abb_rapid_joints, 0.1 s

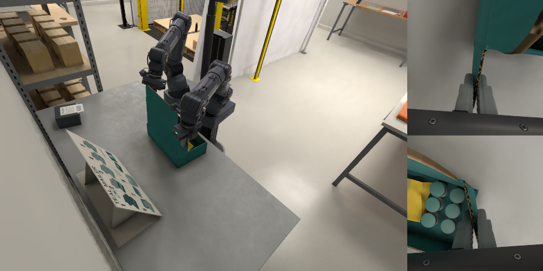R joints -79 38 -58 89 10 59 12, 458 24 218, 32 5 -95, 18 -98 1, 6. L joints 1 40 -20 43 0 97 -116, 571 352 218, -2 -14 -99, -98 17 0, 5. Torso joints 426. Base. Camera 1066 756 885, -61 -39 -69, -61 78 10
T_ROB_R: MoveAbsJ [-79.1,38.4,-57.9,89.3,9.6,59.1,12.3], vmax, fine, tool0;
T_ROB_R: g_MoveTo 5.7;
T_ROB_L: MoveAbsJ [0.7,39.6,-19.7,42.8,0.2,97.1,-115.7], vmax, fine, tool0;
T_ROB_L: g_MoveTo 4.6;
Set_torso [426.0];
Set_base [0.0,0.0,0.0];

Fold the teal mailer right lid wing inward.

T_ROB_R: MoveAbsJ [-81.4,40.5,-60.1,89.1,9.9,59.1,19.4], vmax, fine, tool0;
T_ROB_R: g_MoveTo 7.5;
T_ROB_L: g_MoveTo 7.2;
